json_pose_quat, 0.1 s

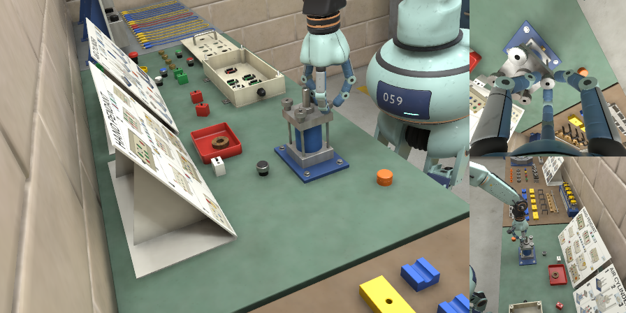R 419 0 148, 0 1 -100, 10 99 1, 25, tips 0 -21 146, 18 10 147, -18 10 147. Base. Camera 1046 455 546, -52 -65 -55, -71 69 -15
{"arm": {"position": [0.419, 0.000, 0.148], "rotation": [0.002, -0.052, -0.999, -0.004], "gripper": 0.025, "thumb": [0.000, -0.021, 0.146], "index": [0.018, 0.010, 0.147], "middle": [-0.018, 0.010, 0.147]}, "base": [0.000, 0.000, 0.000]}

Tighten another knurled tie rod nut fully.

{"arm": {"rotation": [0.002, -0.034, -0.999, -0.004], "gripper": 0.008, "thumb": [0.000, -0.018, 0.146], "index": [0.013, 0.008, 0.146], "middle": [-0.014, 0.008, 0.147]}}
